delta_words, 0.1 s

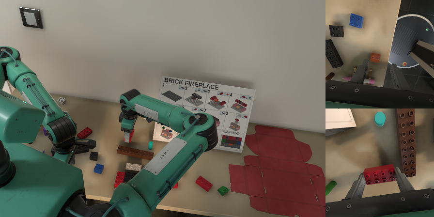R -44 968 848, -1 100 1, -19 0 -98, 62. L -245 905 605, 0 100 0, -13 0 -99, 50. Base. Camera 1012, 8 68 73, 99 -11 0

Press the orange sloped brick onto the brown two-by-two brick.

R right 7 up 28 near 17 tipaway 0 close 10 L left 21 down 25 away 13 cw 2 B500500500
